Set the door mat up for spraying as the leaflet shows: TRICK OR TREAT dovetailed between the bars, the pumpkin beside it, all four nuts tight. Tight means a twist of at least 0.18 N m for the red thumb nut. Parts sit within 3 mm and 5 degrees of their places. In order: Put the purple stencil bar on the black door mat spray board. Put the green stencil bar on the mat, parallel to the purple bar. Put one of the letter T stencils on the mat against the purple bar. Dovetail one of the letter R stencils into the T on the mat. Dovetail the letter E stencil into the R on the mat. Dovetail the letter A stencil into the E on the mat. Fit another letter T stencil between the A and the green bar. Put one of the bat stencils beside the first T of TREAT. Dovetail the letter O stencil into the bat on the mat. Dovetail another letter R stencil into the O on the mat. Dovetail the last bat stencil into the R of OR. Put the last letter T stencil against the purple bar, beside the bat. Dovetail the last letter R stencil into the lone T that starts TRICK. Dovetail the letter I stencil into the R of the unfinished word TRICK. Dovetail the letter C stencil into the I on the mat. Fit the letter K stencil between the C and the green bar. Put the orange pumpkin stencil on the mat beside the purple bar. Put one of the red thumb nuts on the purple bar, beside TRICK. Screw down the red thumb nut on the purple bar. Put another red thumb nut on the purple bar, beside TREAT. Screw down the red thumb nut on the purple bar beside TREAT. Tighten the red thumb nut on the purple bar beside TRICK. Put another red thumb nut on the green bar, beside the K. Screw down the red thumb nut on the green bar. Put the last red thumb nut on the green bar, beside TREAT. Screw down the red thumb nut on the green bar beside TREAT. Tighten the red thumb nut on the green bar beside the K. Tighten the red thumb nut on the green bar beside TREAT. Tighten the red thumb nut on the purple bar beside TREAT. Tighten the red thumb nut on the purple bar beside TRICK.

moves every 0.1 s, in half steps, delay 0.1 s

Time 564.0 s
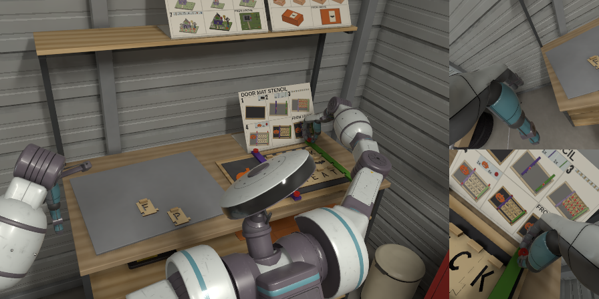C532 R621741678501600501445500584016t521540653i530577654m506574654e644698546 L389677447500600500566500425119t521514652i530370654m506370654e379700347

R498500501501530502500
R498500501501534502500t504525491i500483494
R501500502500534500500
R501500502502536499500
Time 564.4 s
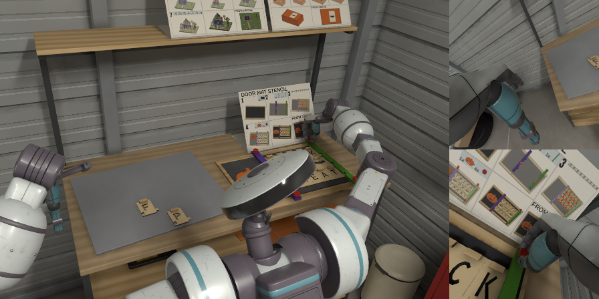C532 R621741678500600501461500592015t519540653i530576654m506575654e648697544 L389677447500600500566500425119t521514652i530370654m506370654e379700347

R501500502502536499500t507525491
R501500502500536500500
R501500502500536500500t510525491i498486495
R504500502502536499500
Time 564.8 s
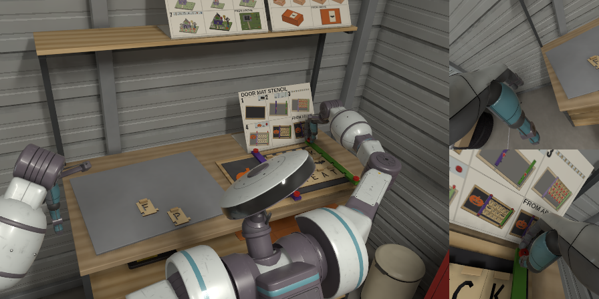C532 R620742678500600500489500599013t516541652i531574653m506575654e651696542 L389677447500600500566500425119t521514652i530370654m506370654e379700347

R504500502502536499500e498488504
R505500501500536500500
R505500501500536500500t513525492i498489496m500490496
R508500502500538500500
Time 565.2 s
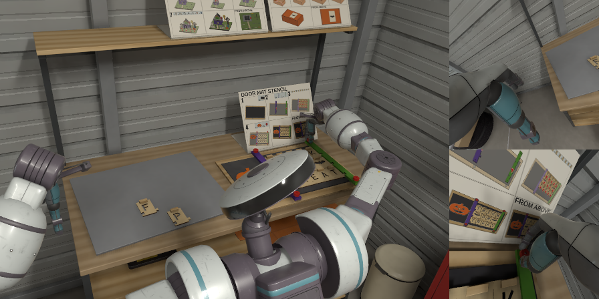C532 R620742678500600501512499599013t515541652i531573653m506576655e651694542 L389677447500600500566500425119t521514652i530370654m506370654e379700347

R508500502499534498500t515525491m500489495
R507500500499520498500t515524492i498490496
R507500500
hold
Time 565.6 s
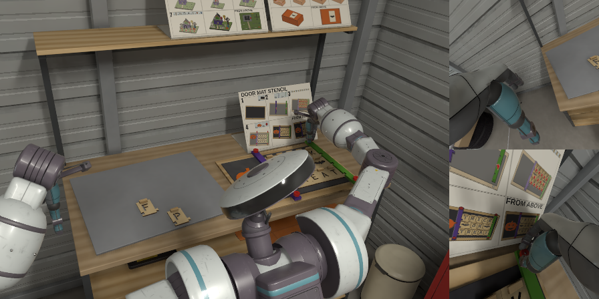C532 R620742678500600501532499595013t518540652i530574653m505575654e649694544 L389677447500600500566500425119t521514652i530370654m506370654e379700347

Rt512526491i499488496m501491496
R507500500500508500500
R507500500500520500500
R507500500499530498500
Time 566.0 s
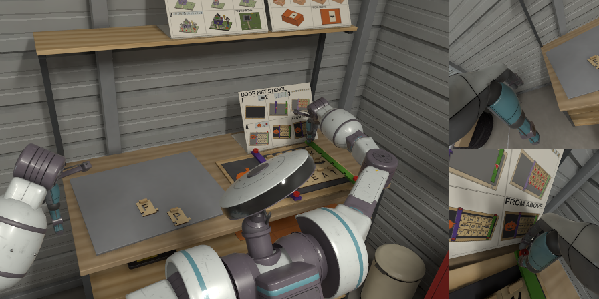C532 R620742678500600501533499594013t520540653i531574654m506575654e648694544 L389677447500600500566500425119t521514652i530370654m506370654e379700347

R507500500499534498500
R507500500500534500500
R507500500500536500500e475490513
R506500499499532498500
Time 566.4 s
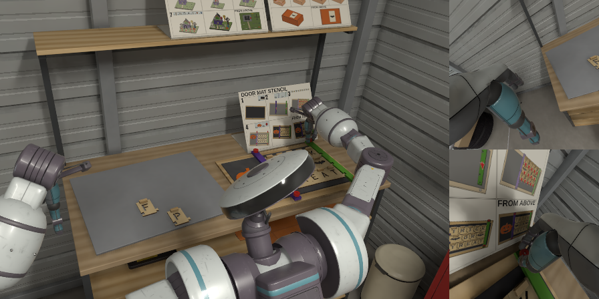C532 R620742678500600501553499585014t520540653i531574654m506575654e645694546 L389677447500600500566500425119t521514652i530370654m506370654e379700347

R506500499499520498500
R506500499499508498500
R508500498
hold
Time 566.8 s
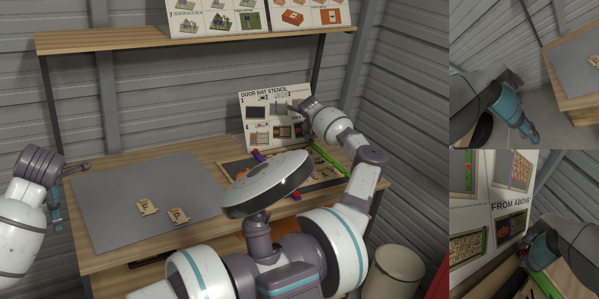C532 R620742678500600501564499577014t519540653i531574654m506576654e641693548 L389677447500600500566500425119t521514652i530370654m506370654e379700347

R502500499500500500500t513525491
hold
hold
hold
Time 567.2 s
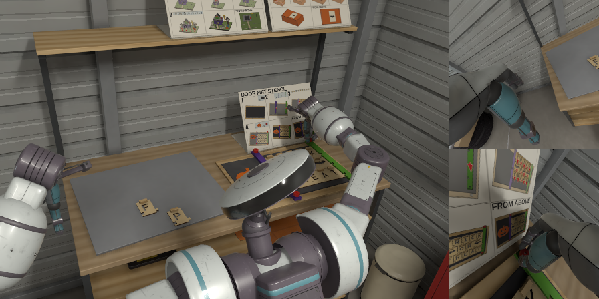C532 R620742678500600502563498578014t519541653i531574654m506576654e642693548 L389677447500600500566500425119t521514652i530370654m506370654e379700347

R500500500500500500500
hold
Rt514525491
hold
Rt512522493i499490496m500491496
R504500500500504500500t505509498i499496499m500496499
R508500498497508499500t499500500i500501500m501500500
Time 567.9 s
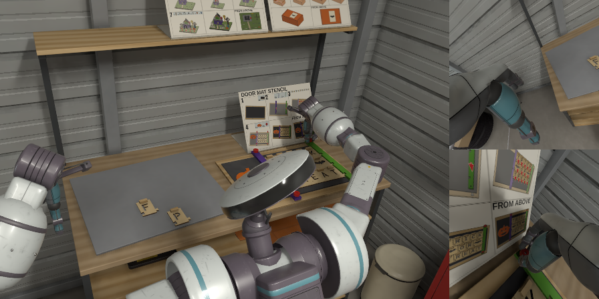C532 R620742678500600502562498578014t520541653i531574654m506576654e642693547 L389677447500600500566500425119t521514652i530370654m506370654e379700347

Rt500499500m500501500
R506500499i500501500
Rt501499500i500501500m500501500
Rt501499500i500502500m500502500
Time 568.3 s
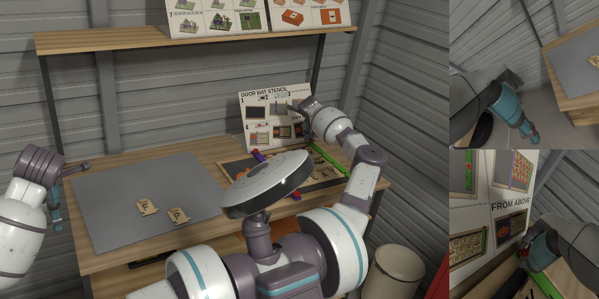C532 R620741679500600501564499577018t518538653i532576654m506577654e641693548 L389677447500600500566500425119t521514652i530370654m506370654e379700347

Rt501494500i499506500m500506500
Rt502494500i499508500
Ri498507500m500504500
Rt501499500i499503500
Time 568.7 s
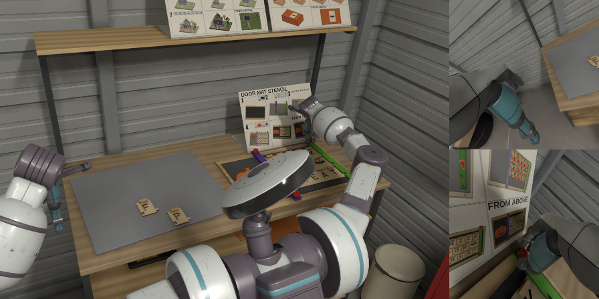C532 R621741678501600501565499576028t520533653i531581654m506582654e641693548 L389677447500600500566500425119t521514652i530370654m506370654e379700347

R498498501i499500500
R500494500t500499500i500500501m500502500
R501482497
R503470493i500501500
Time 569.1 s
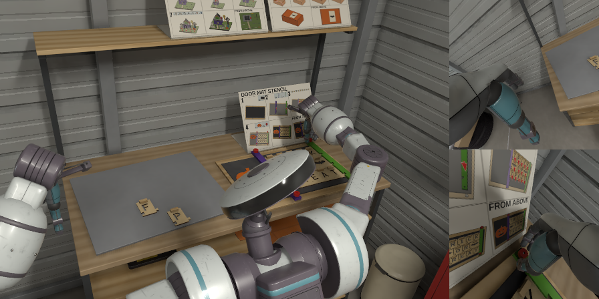C532 R621741678501600501565499576032t521532653i530584654m506584655e641692548 L389677447500600500566500425119t521514652i530370654m506370654e379700347

R507470481500492500500
R515480467500482500500
R526490451500474500500
R532498438500466500500
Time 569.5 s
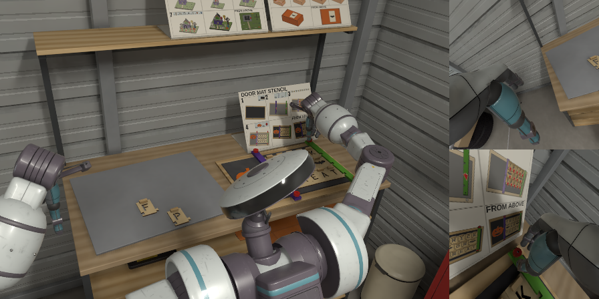C532 R622735674501600501560499580034t521531653i530585654m506585655e647691545 L389677447500600500566500425119t521514652i530370654m506370654e379700347

R535500431498464501500e589502431
R534500430498464501500
R532500429498462501500
R533502428497462502500
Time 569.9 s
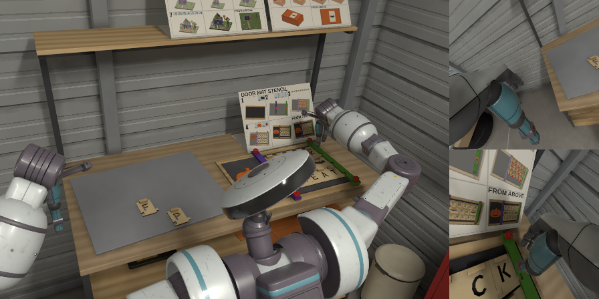C532 R629735661502600502537498593034t521531653i530585654m506585655e665692530 L389677447500600500566500425119t521514652i530370654m506370654e379700347

R534500430498462504500
R534500430499464503500
R533502428498464501500
R532500429497462502500
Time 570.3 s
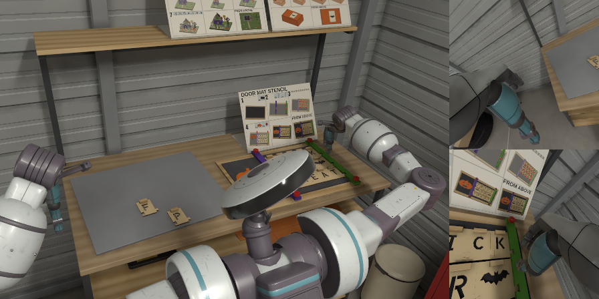C532 R636735645502600502511498599034t521531653i530585654m506585655e680694514 L389677447500600500566500425119t521514652i530370654m506370654e379700347

R534500430497462502500
R534502430498464501500
R534502430498464501500
R534500430497462502500
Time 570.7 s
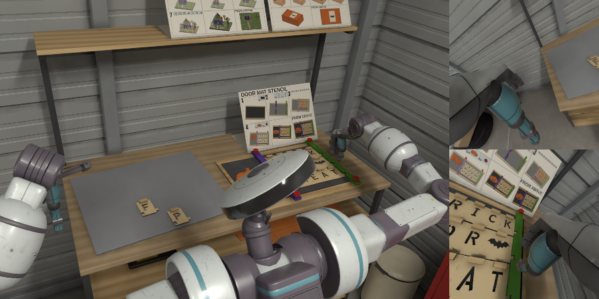C532 R643735630502600502483499599034t521531653i530585654m506585655e689695499 L389677447500600500566500425119t521514652i530370654m506370654e379700347

R533500431497462502500e529508440
R533500431497462502500e524512443
R533500431498462501500e520512445
R533500431498464501500
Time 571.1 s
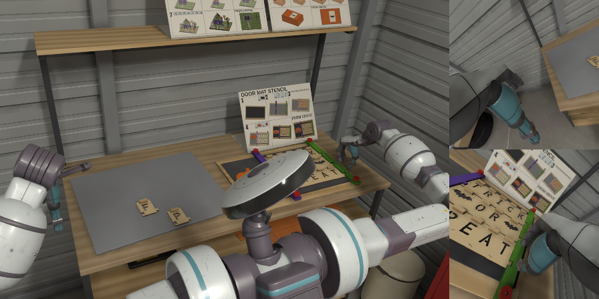C532 R650735615501600501456499590034t521531653i530585654m506585655e695697486 L389677447500600500566500425119t521514652i530370654m506370654e379700347

R531502436497464502500
R527502444497466502500
R520510460497478502500
R513518476498490501500
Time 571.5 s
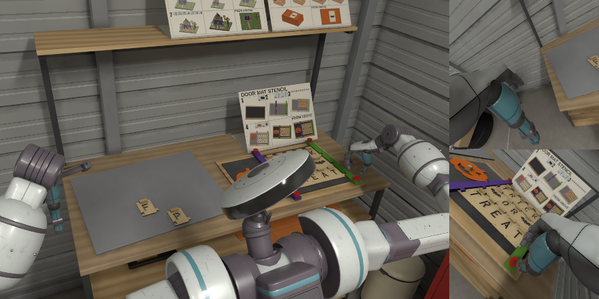C532 R656735601501600502434499576034t521531653i530585654m506585655e699698475 L389677447500600500566500425119t521514652i530370654m506370654e379700347

R507516489
hold
hold
R500502500t501501500m500499500
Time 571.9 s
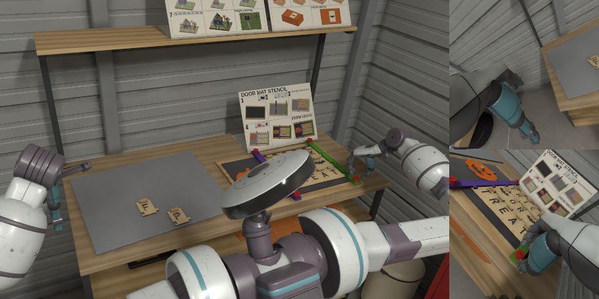C532 R658738598500600501431499573034t521531653i530585654m506585655e700698472 L389677447500600500566500425119t521514652i530370654m506370654e379700347

R500504500
R499508498t501505499i500497499m500498499
R497512499498500501500t500501500i500498500m500499500
R497512499t500502500m500499500
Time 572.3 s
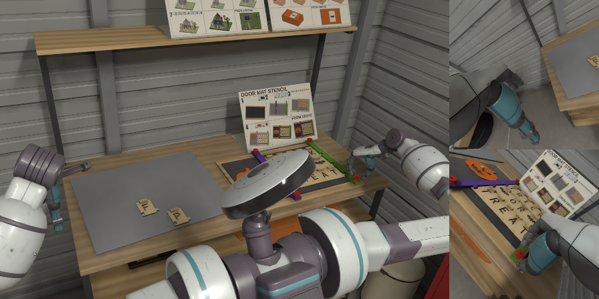C532 R657738598500600501431500573032t522532653i530585654m506584654e700698472 L389677447500600500566500425119t521514652i530370654m506370654e379700347

R500512500t500505499i500497499m500498499
R499512498t500499500i500501500m500501500
R499510498i500501501m500500501
R499506498i500502501m500501501
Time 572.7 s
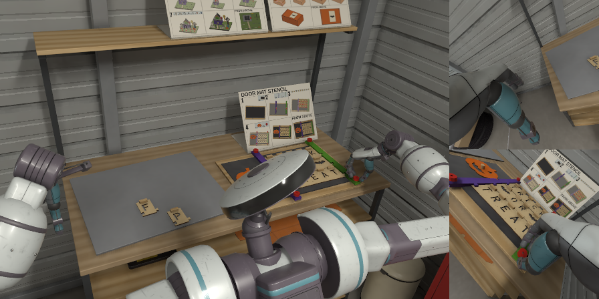C532 R657741598500600500431500573026t522536652i530582654m506583654e700698472 L389677447500600500566500425119t521514652i530370654m506370654e379700347

Rt500498501
R500502500i500498500m500498500
Rt500504501i500495500m500495500
Rt500508500i500492500m500491500
Rt500510500i500494500m500494500
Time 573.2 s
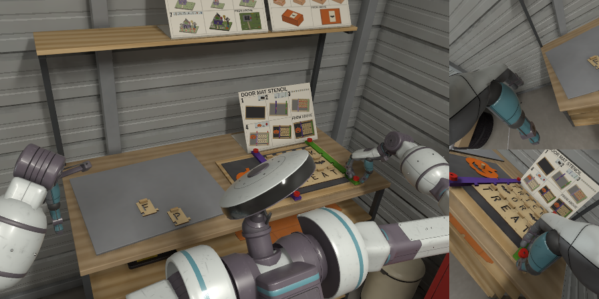C532 R657742598500600501431500573029t521533653i530583655m506582655e700698472 L389677447500600500566500425119t521514652i530370654m506370654e379700347

Rt500506500i500494500m500494500
Rt500504499i500496499m500499499
R500504500499498498500t501513496i500490497m500496498
Rt502522492i500484494m501494497e499508503
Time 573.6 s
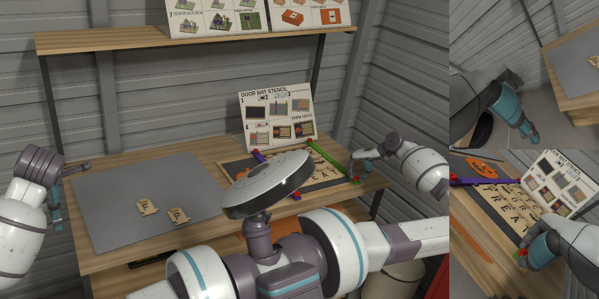C532 R657741597500600501431499573018t521538654i530578655m506575655e700698472 L389677447500600500566500425119t521514652i530370654m506370654e379700347

R500502500500502500500t502523491i500484494
R500502500500514500500t503526491i499482494m500493497
R498502501500528500500t503526491i499482494
R501502502499536498500t504527491m500493497
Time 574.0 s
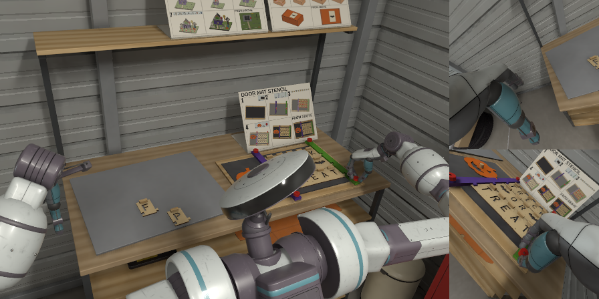C532 R657742597500600500434500575015t521540653i531576654m506573654e700699471 L389677447500600500566500425119t521514652i530370654m506370654e379700347

R501502502499538498500
R501502502500538500500t507527491m501492497
R501502502500538500500e504498484
R501502502502538499500t510526492i498485495
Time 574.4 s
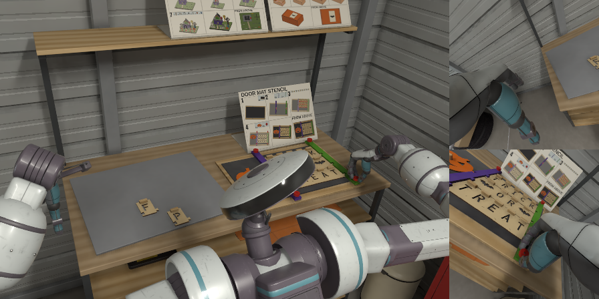C532 R657742597500600500456500590014t516539653i531575654m506574654e701697467 L389677447500600500566500425119t521514652i530370654m506370654e379700347

R501502502502536499500
R501502502501524497500t512525492i498487495m501493497
Rt513524492
R501502502500502500500t514523493i499488496
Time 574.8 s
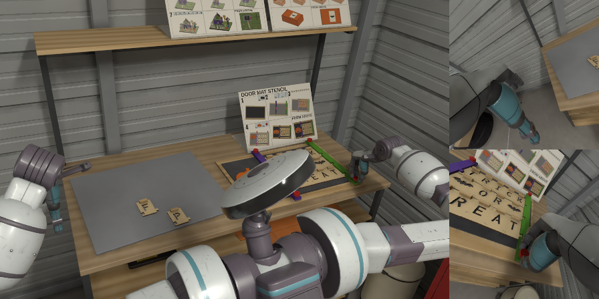C532 R657742597500600500479500598014t515539653i531574654m506574654e701696466 L389677447500600500566500425119t521514652i530370654m506370654e379700347

hold
Rt515523493
R501502502499502498500i498488496m500494498
R501502502499514498500
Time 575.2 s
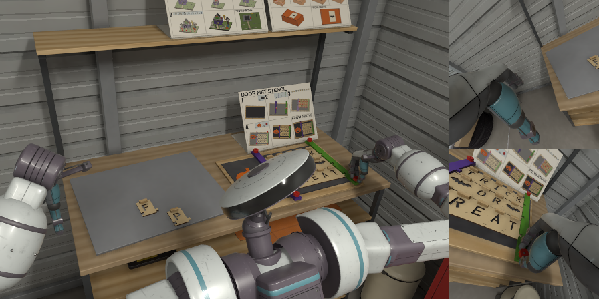C532 R657742597500600501479499598014t516539653i531574654m506574654e701696465 L389677447500600500566500425119t521514652i530370654m506370654e379700347

R501502502499530498500
R503502501500538500500t506522493m500493497e499500503
R504502502500538500500
R504502502500538500500
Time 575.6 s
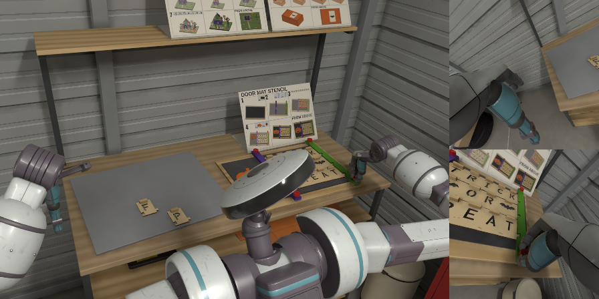C532 R656742597500600500497500600013t522540653i531573654m506575654e701696466 L389677447500600500566500425119t521514652i530370654m506370654e379700347

R505502501499538498500t508521493i498491497
R505502501501526497500
hold
Rt500518494m501490496
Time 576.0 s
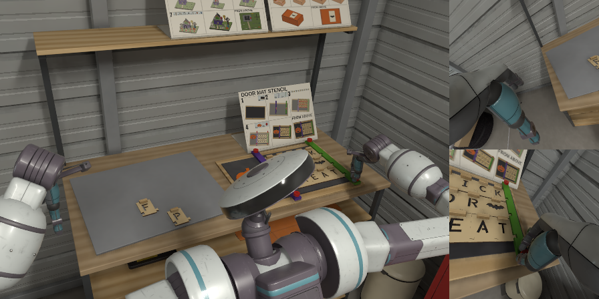C532 R655742598500600500520500598009t527543652i530570653m505575654e701695468 L389677447500600500566500425119t521514652i530370654m506370654e379700346

hold
R502500499500500500500t499519494i499492497m501489496
hold
hold
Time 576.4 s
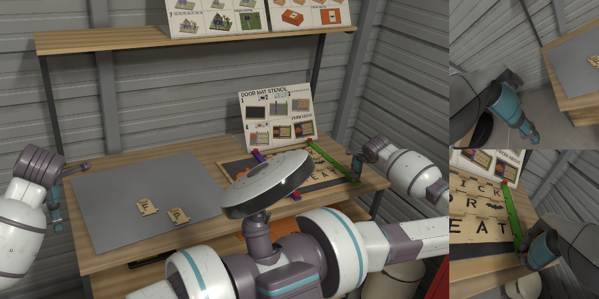C532 R655742598500600501520499598009t527543652i530570653m505575654e701695468 L389677447500600500566500425119t521514652i530370654m506370654e379700347

hold
R500500500500500500500t498518493i500492497m502488495
hold
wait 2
Rt497519493
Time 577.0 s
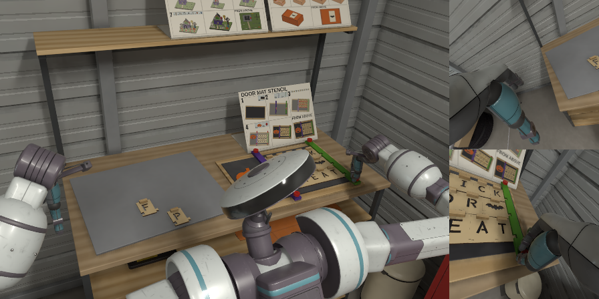C532 R655742598500600501520499598009t526543652i530570653m506576655e701695468 L389677447500600500566500425119t521514652i530370654m506370654e379700347

Rt498509497i500497499m500494498
Rt501500500i500501500m500499500
Rt500499500m500501500
Ri500501500
Rt500499500i500501500m500501500
Ri500501500m500501500
Rt499495500i500506500m501505500
Rt497490500i499513500m501509499
Rt496490500i499515500m501511499
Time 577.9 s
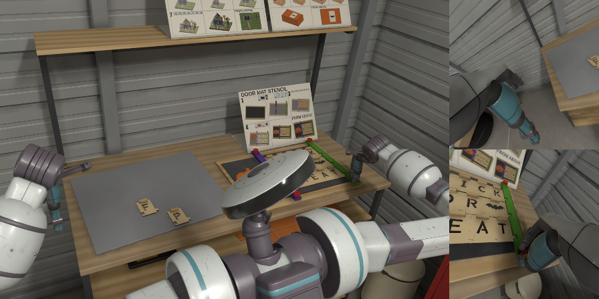C532 R655742598500600501520499598019t526538653i531575653m506580655e701695468 L389677447500600500566500425119t521514652i530370654m506370654e379700347

Ri499509501m500506500
Rt498497500i500503501m499501500
hold
R504500500498486501500t499500500m500498500
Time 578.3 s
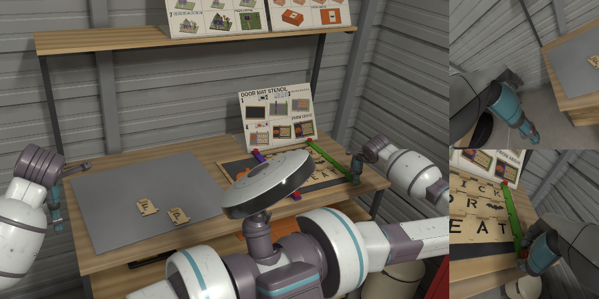C532 R655742598500600501520499598036t523530653i530586654m506588654e701695468 L389677447500600500566500425119t521514652i530370654m506370654e379700347

R509500499497458499500
R511502498497438499500e505506481
R508502498498430501500e503510489
R504502500499428503500e499510505
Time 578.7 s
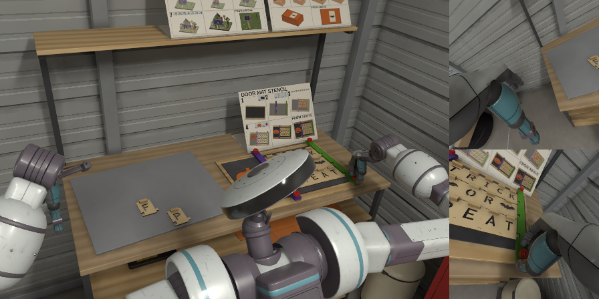C532 R656741597501600500487500599036t522530653i530587654m506586654e701695466 L389677447500600500566500425119t521514652i530370654m506370654e379700347

R501502502499428503500
R498502501501444502500
R500500500500472500500i500499500
R500500500
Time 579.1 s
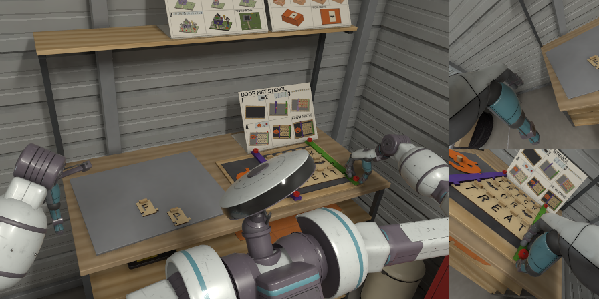C532 R657742598500600501445499584036t522530653i530586654m506586654e701697468 L389677447500600500566500425119t521514652i530370654m506370654e379700347

R500500500498500501500
hold
Ri500501500
Rt499502500i500498500m500498500
R503502501t500502500m500499500
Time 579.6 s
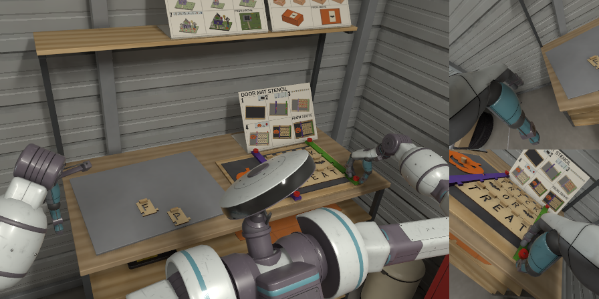C532 R657742598500600500444500583035t522530653i530586654m506586654e700697469 L389677447500600500566500425119t521514652i530370654m506370654e379700347

R504502500t500508499i500494499m500498500
Rt501517496i500488497m500495498
Rt502525493i500484495m500491497
Ri500487496m500492498
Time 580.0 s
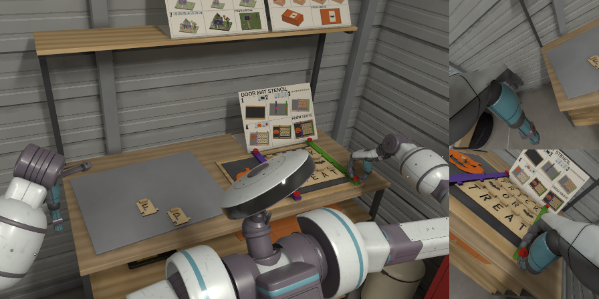C532 R657742597500600500444500583021t522539651i530578653m506582653e700697469 L389677447500600500566500425119t521514652i530370654m506370654e379700347

Rt502519494i499487496m500494499
Rt502519494i499486496
R499500503500508500500t503520494i499485496m500497500
R499500503500520500500i500484496
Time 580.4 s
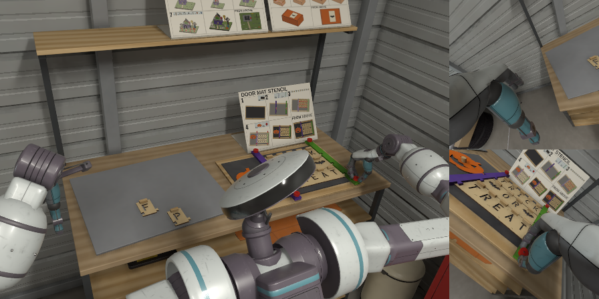C532 R657742597500600500445500584016t521540652i530578653m506575652e700697469 L389677447500600500566500425119t521514652i530370654m506370654e379700347

R499502503500528500500t503522493m500497499e503500486
R499502503502532499500
R499502503502532499500
R501502502500532500500
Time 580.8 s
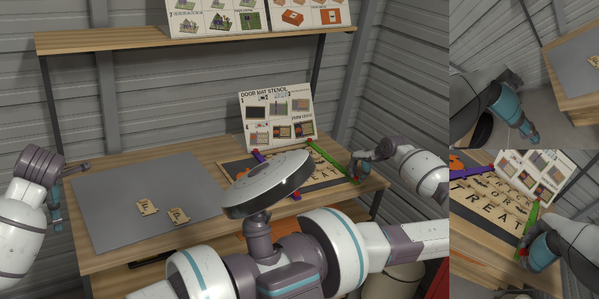C532 R657742597500600500463500593015t519540652i531576654m506575652e701696467 L389677447500600500566500425119t521514652i530370654m506370654e379700347

R502502503500532500500t507523492
R502502503502532499500
R502502503502526499500t509523492e501502497
hold
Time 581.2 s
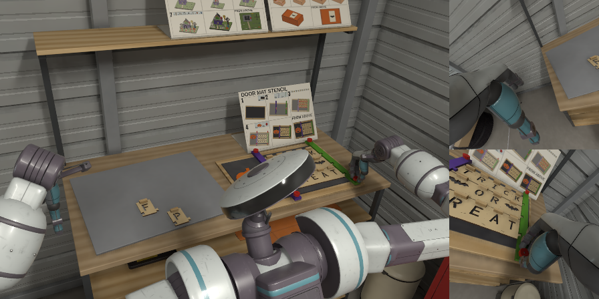C532 R657742597500600500485500599014t517540651i531576654m506575652e701694465 L389677447500600500566500425119t521514652i530370654m506370654e379700347

Rt511522493m500497499
hold
R505502504500502500500
hold
R504502502500510500500
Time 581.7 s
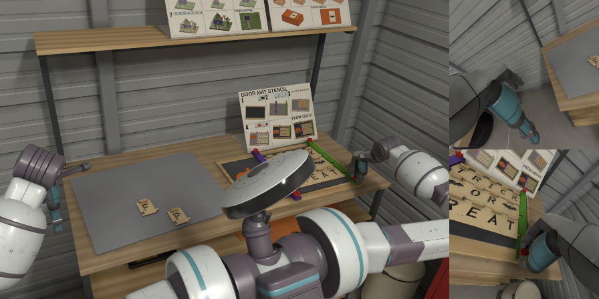C532 R657742597500600501488499599014t520541652i531575654m506575652e701695465 L389677447500600500566500425119t521514652i530370654m506370654e379700347

R501502502500526500500
R501502502499536498500
R501502502499538498500
R502502503500530500500
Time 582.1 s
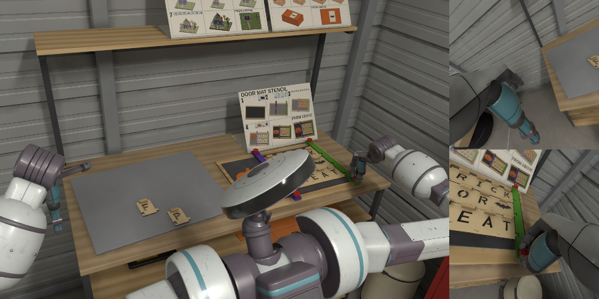C532 R656742597500600500506500600013t519541652i531575653m506576652e701694466 L389677447500600500566500425119t521514652i530370654m506370654e379700347

R504502502502516499500t510521492m501494498
hold
hold
R505500501498504501500
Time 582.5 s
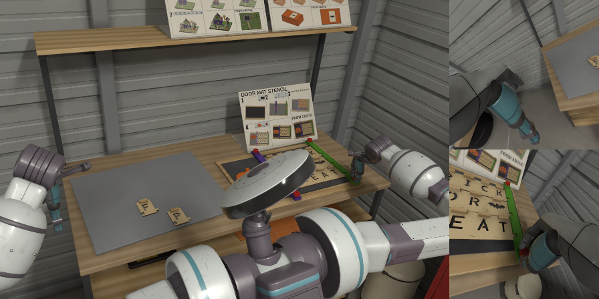C532 R656742597500600501515499599014t519541651i531574653m506576652e701694467 L389677447500600500566500425119t521514652i530370654m506370654e379700347

R504500502498518501500t511522493
R504502502500532500500e495506519
R503502501499538498500
R503502501499538498500
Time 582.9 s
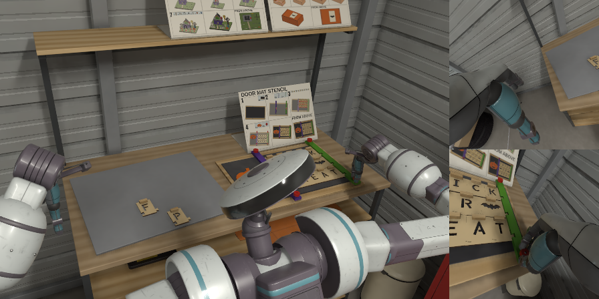C532 R656742597500600501529500596014t519541652i531574653m506576653e701694468 L389677447500600500566500425119t521514652i530370654m506370654e379700347

R503502501500526500500
Rt513522493
hold
R504502500499502498500
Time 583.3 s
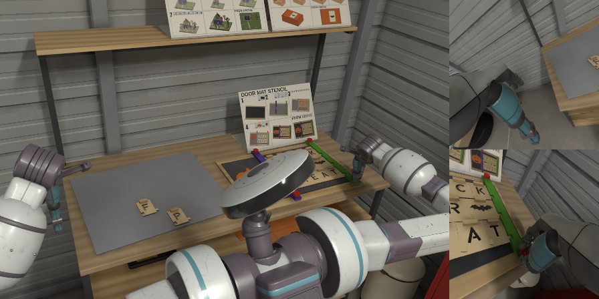C532 R656742597500600501542500591014t519541652i531574653m506577653e700694471 L389677447500600500566500425119t521514652i530370654m506370654e379700347

R502500499500500500500
R502500499t500515494i498489496m500492497
hold
Rt498514495
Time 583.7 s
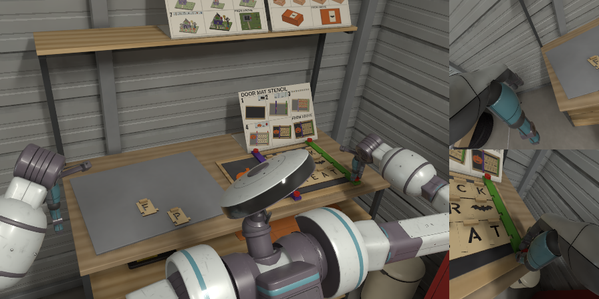C532 R655742598500600501542500591008t530546651i530573653m506577653e700694471 L389677447500600500566500425119t521514652i530370654m506370654e379700347

hold
Rt499510497i499493498m501495498
Rt500502499i500499499m500499499
Rt501500500i500501500m500501500
hold
Rt500499500i500501500m500501500
Rm500501500
Rt500496500i500504500m500504500
Rt496490501i499509501m500508501
Rt494489501i499511501m501508501
